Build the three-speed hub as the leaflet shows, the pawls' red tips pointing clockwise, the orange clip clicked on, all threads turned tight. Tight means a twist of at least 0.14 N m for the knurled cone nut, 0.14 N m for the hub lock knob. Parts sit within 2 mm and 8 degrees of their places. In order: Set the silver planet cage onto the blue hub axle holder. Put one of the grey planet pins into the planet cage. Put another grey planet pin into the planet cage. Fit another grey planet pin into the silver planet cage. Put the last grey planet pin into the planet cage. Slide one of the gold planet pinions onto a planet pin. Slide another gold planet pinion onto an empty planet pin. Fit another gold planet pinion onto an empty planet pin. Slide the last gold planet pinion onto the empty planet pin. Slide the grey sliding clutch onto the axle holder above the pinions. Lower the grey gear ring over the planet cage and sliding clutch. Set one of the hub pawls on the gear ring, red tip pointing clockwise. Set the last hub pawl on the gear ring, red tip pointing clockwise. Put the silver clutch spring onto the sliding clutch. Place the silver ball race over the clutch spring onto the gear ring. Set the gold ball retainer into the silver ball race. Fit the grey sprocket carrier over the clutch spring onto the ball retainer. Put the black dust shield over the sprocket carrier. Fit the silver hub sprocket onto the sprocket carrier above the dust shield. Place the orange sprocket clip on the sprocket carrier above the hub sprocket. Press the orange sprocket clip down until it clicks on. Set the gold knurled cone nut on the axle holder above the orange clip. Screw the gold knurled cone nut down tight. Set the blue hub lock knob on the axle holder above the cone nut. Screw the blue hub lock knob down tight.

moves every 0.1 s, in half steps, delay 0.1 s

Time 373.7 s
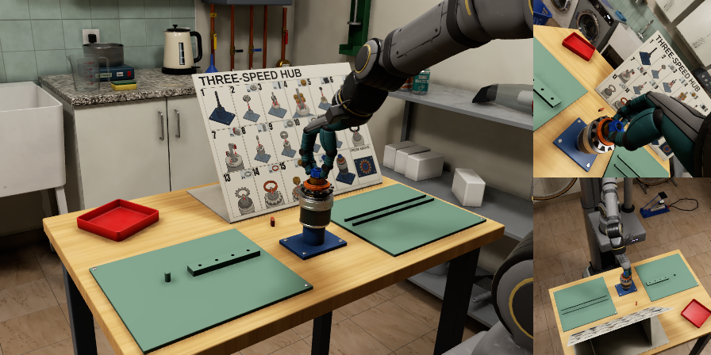C521 R522573447500600500445500584016t513525604i521553605m505554605e565501358

R500500503500534500500t504529487i498484494m500485493
R500498503500534500500t503523491i499486495m500487494
R502498501500532500500t503524490
R500500500500532500500t503523491m499488495
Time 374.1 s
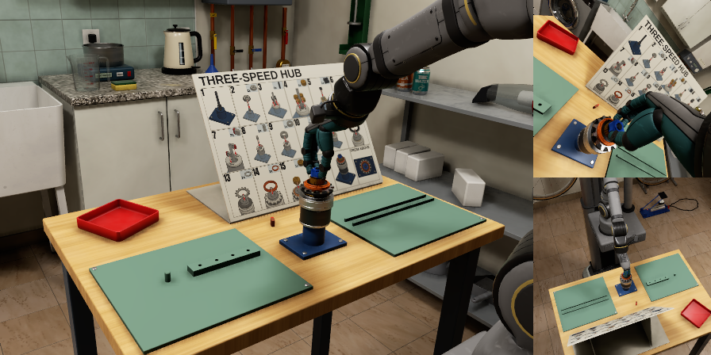C521 R522573447500600500463500593016t513525604i521553605m505554605e566501357

R500500500500532500500t503522492i497488496m499488495
R500500500500534500500
R499500502498534499500
R500500500500534500500t503523491
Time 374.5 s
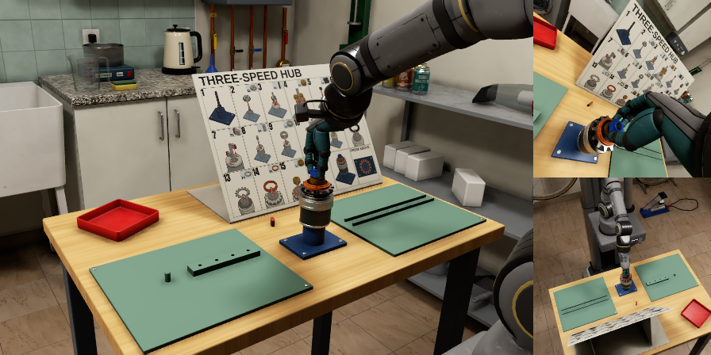C521 R522573447500600500482500598016t513525604i521553605m505554605e565501357

R500500500500532500500t504527489i497485495m499486494
R500500500500532500500t504528488i497485494m499485493
R500500500499532502500t504530486i496483493m499484492
R500500500499534502500t504527488i497485494m500486493
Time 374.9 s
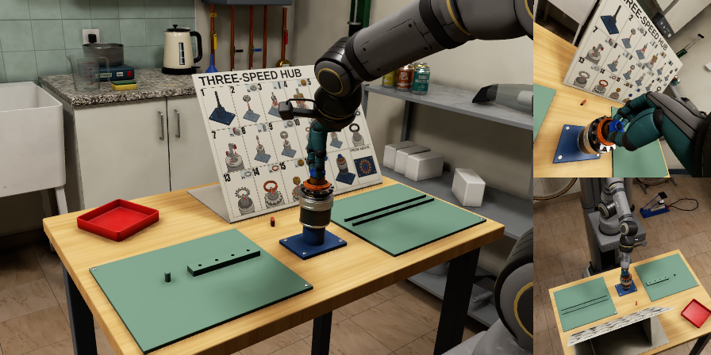C521 R522573447500600500505500600016t513525604i521553605m505554605e562501358

R502498501500534500500t504524490i497487495m500487494
R502498501498534499500t504528488i497484494m500485493
R502500501500532500500t505531485i497483493m499484492
R502500501500532500500t506532485i497482493m499483492
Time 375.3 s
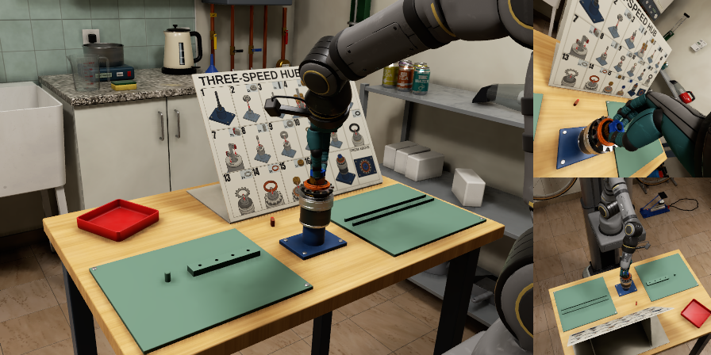C521 R521573447500600500522500597016t512525604i520553605m505554605e560501359

R503498500500532500500i497483493
R502498501500532500500
R503500500500526500500
R503500500500520500500t509530486
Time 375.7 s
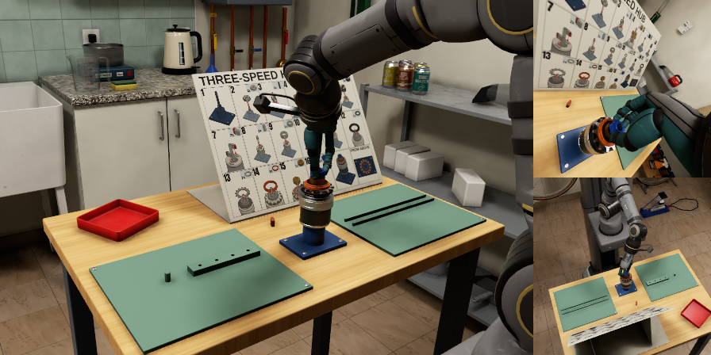C521 R521573447500600500541500591015t510525604i521552605m503554605e557502361

R503498500498514499500
R503498500498512499500t510529487i496484494m502485493
R503498500500512500500e484504500
R503500500500512500500t510528488m502486493
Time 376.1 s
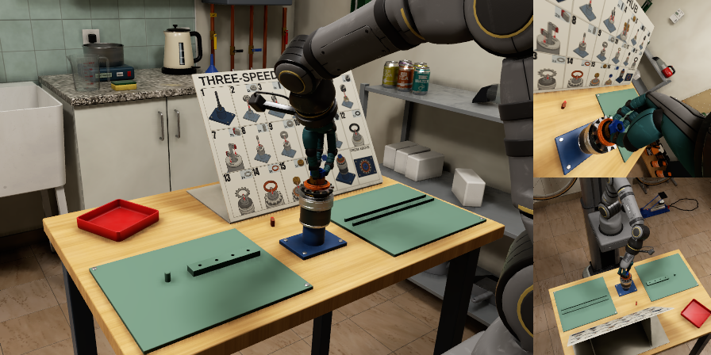C521 R521573447500600500550500587015t509525604i521553605m503553605e555503362

R502500501500512500500t509528488i497484494m501486494
R499500502499510502500t508527489m501488495
R499498502500510500500t508526489m500489495
R497500503500510500500t508525490i497484494
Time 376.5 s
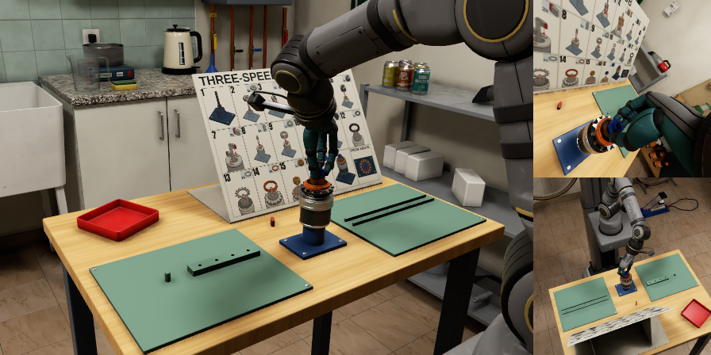C521 R522573447500600500556500583016t511525604i520554606m505552605e552504362

R497500503500512500500t508524490m499490495
R497500503499512502500t508524491i497485494m500490496
R497500503499518502500m500490496
R499500502500524500500t510525490
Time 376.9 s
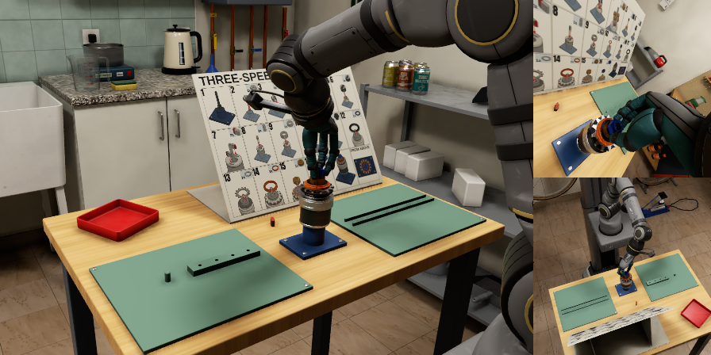C521 R522573447500600500561500579016t510525604i520554606m505553605e551504363

R497500500500524500500
R497500500500518500500
R496500502500514500500t512527489i497484494m499488495
R497498503500512500500
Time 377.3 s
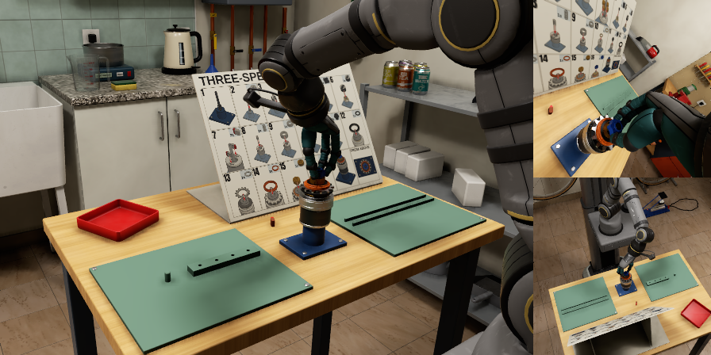C521 R522573447500600500571500570016t509525604i520554605m506553605e548506364

R497500503500512500500t512528488m499488494
R499500502499512502500
R500500500499512502500
R500500500500512500500t508529487i497483494m499486494
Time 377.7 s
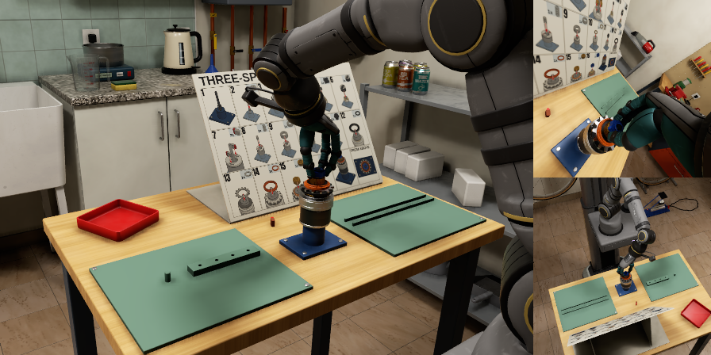C521 R522573447500600500575500566017t513524604i520553605m506553605e546506365

R500500500500510500500t508531486i497482493m499485493
R500500500500512500500
R500500500500512500500
R500500500500512500500i498482493
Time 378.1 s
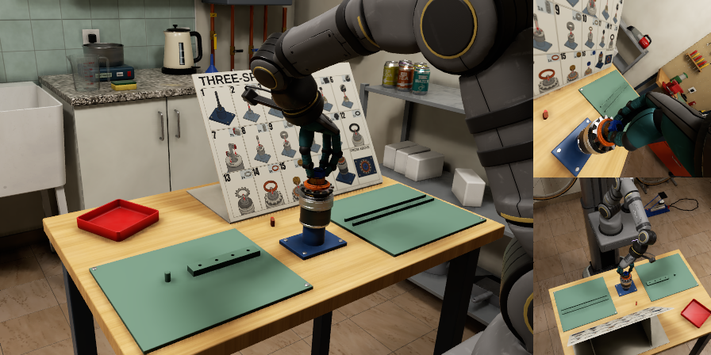C521 R522573447500600500579500561017t513524604i519554606m505554605e545507366

R500500500500512500500
R500500500500512500500
R500500500500512500500
R500500500500512500500t508530487i497483493
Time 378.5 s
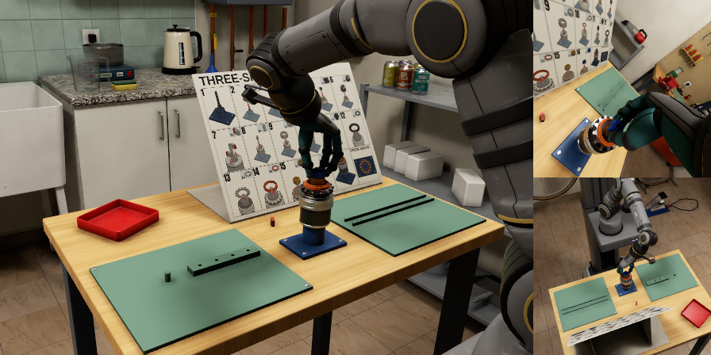C521 R522573447500600500583500556016t513524604i520553605m505554605e543508367

R500500500499512502500
R500500500500500500500
hold
hold
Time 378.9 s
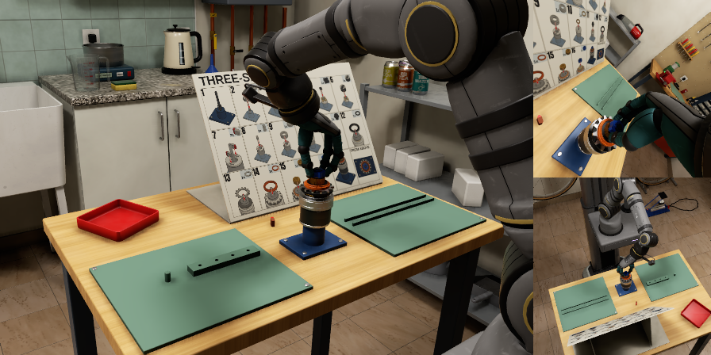C521 R521573447500600500586500551016t512524604i520553605m505554605e542509367

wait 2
Rt509528488i498484494m499486494
Rt505514496i499492498m500493498
Rt499500500i499500500m501500500
Rt500499500i499501500m500501500
Rt500498500i499502500m500501500
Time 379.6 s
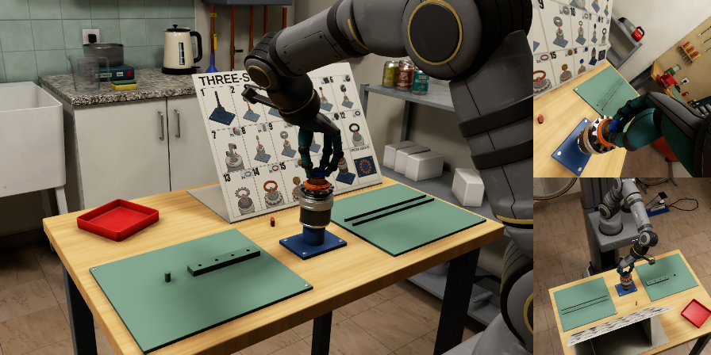C521 R521573447500600500585500553020t511523605i520555606m506556606e543508367

Rt501498500i499502500m500501500
Rt501497500i499503500m500503500
Rt501492500i500508499m500509499
Rt501488500i500514499m500514499
Rt500484500i500517499m500516499
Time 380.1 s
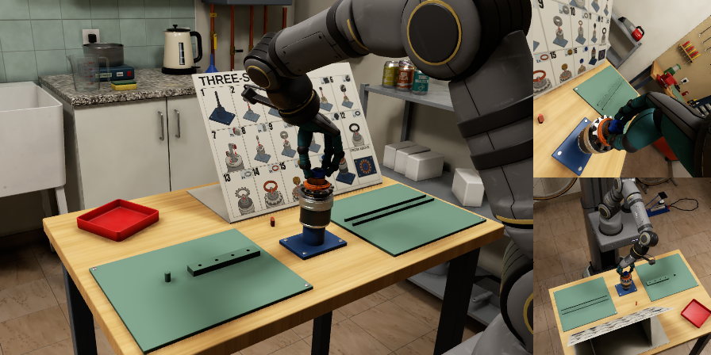C521 R521574447500600500585500553031t512518605i520561605m506562606e543508367

Rt500483500i500517500m500516500
Rt500482500i500517500m500517500
Rt500484498i500513499m500515500
Ri500508499
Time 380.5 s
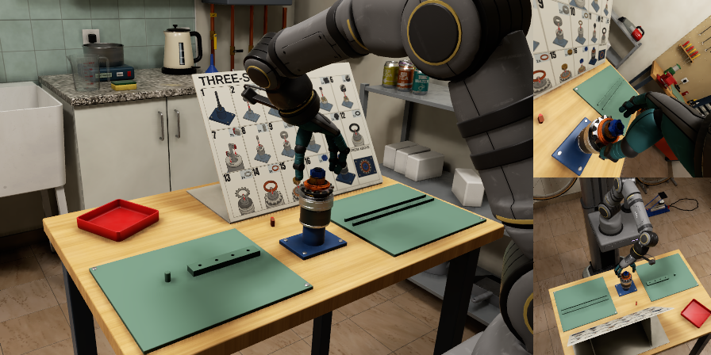C521 R521574447500600500585500553068t512499605i520581606m506580606e543508367

hold
hold
hold
hold
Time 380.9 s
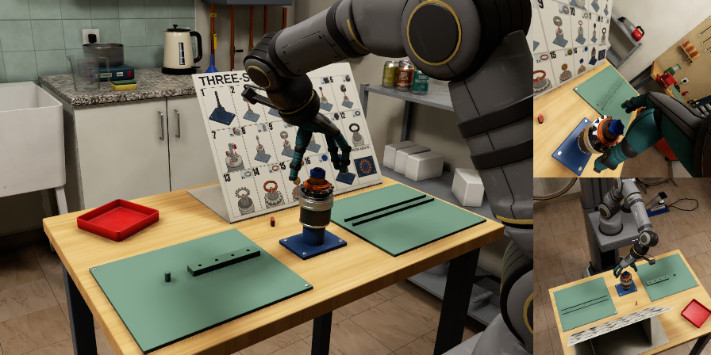C521 R521574447500600500585500553081t512490603i520589604m506589605e543508367

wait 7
R502492501500494500500
R502480501500484500500
R502472501500472500500
R503470500500464500500
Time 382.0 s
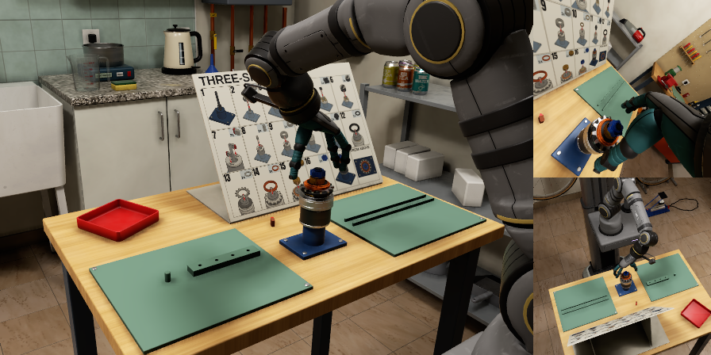C521 R521572447500600500582500558081t512489603i520589604m506589605e545507366

R501474498500458500500
R503474497500456500500
R503476497500454500500
R503476497500454500500
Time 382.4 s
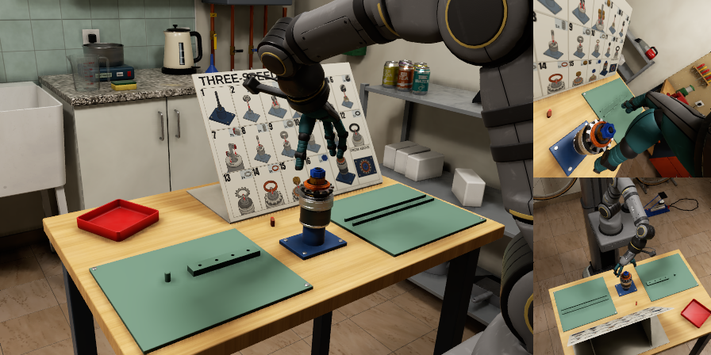C521 R522568447500600500567500574081t512489603i520589604m506589605e550504363

R505478497500456500500
R505478497500456500500
R505480497500456500500
R504480495500456500500
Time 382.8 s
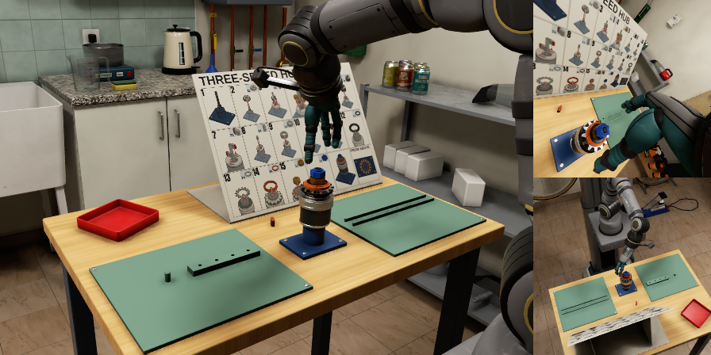C521 R522564446500600501545499590081t512489603i520589604m506589605e559502359

R504480495499456502500
R504480495499456502500
R505480497500454500500
R507480495500454500500
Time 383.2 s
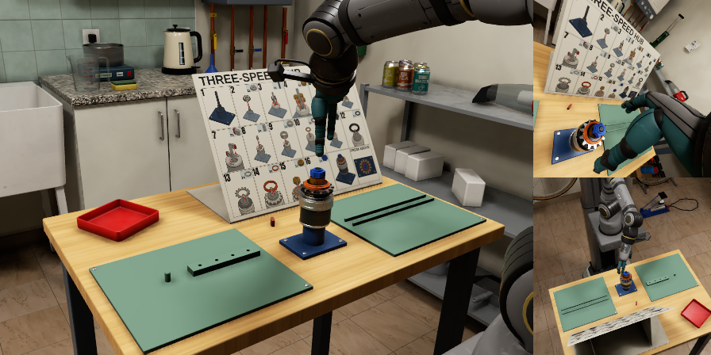C521 R523560445500600500519500598081t512489603i520589604m506589605e566501355

R507480495500456500500
R505480494500456500500
R505480494500456500500
R507478492500454500500
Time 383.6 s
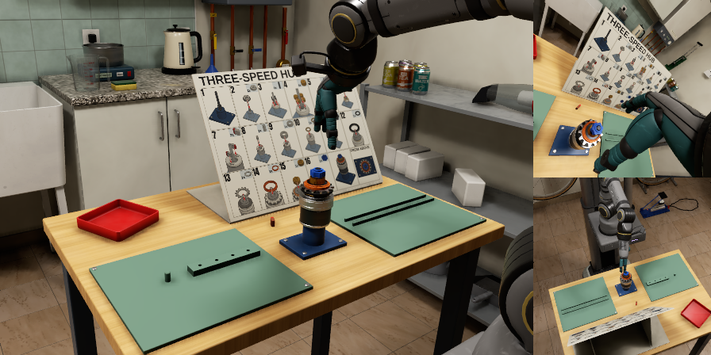C521 R524556444500600500488500599081t512489603i520589604m506589605e573500352

R507480492498454499500
R507478492500454500500
R507478492500456500500
R508476491500456500500
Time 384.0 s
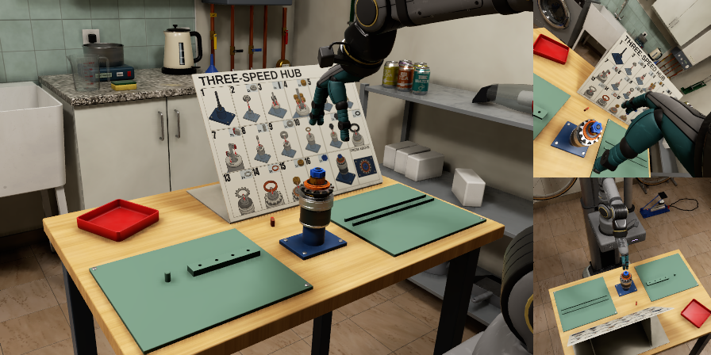C521 R525553442500600500464500593081t512489603i520589604m506589605e576501351

R507482492500464500500
hold
hold
hold
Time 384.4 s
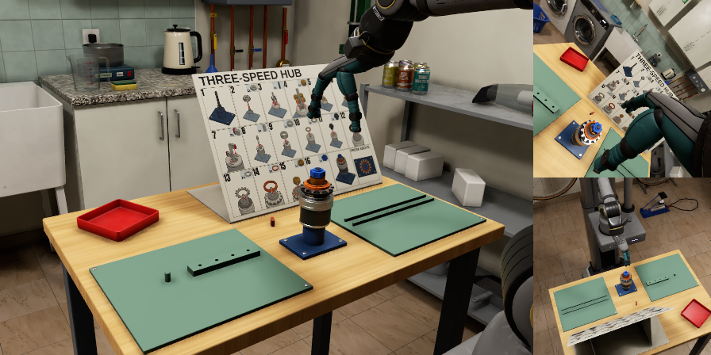C521 R526550441500600501444499583081t512489603i520589604m506589605e580501351

hold
hold
hold
hold
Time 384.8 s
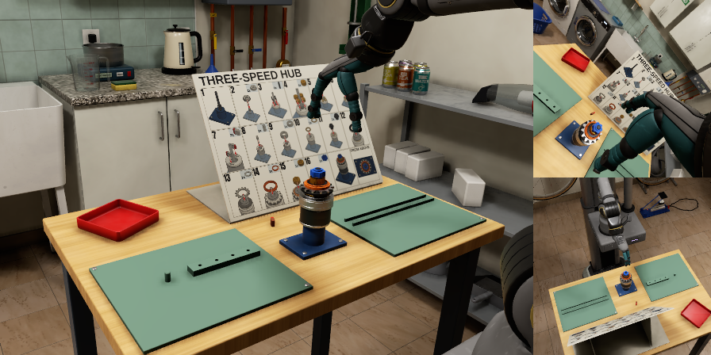C521 R526550441500600501444499583081t512489603i520589604m506589605e580501351

hold
hold
hold
hold
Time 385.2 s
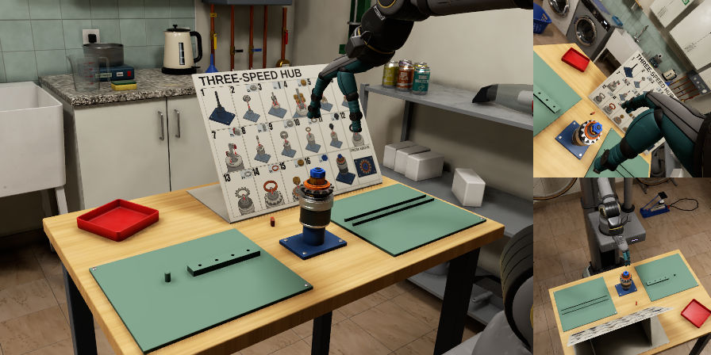C521 R526550441500600501444499583081t512489603i520589604m506589605e580501351

hold
hold
hold
hold
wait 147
done
